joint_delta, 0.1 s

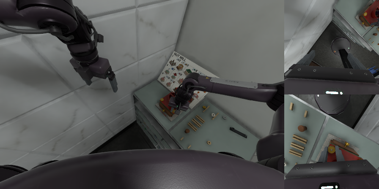R joints 80 54 -105 106 -69 -12 -16, 418 -239 121, 0 0 -100, 39 92 0, 24. L joints 150 35 -124 120 -71 43 148, 394 149 441, 0 0 -100, -34 -94 0, 110. Torso joints 884. Base. Camera 128 -3 744, 57 -2 -82, -4 -100 0

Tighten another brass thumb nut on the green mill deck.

R469507540498483489774476 L500500500500500500501500 B500500500
